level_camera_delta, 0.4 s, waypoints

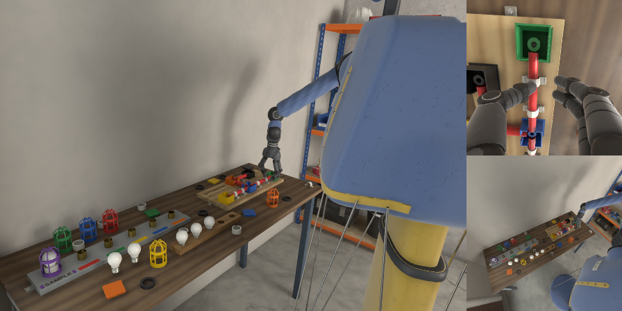R 241 677 1670, -2 100 3, 76 3 -64, 31, tips 0 -26 175, 15 28 178, -15 27 178. Base. Camera 744, 2 32 95, 100 -5 0

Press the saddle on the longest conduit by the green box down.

R504518499498500498507t500493504i500501500m500501500 B500500500
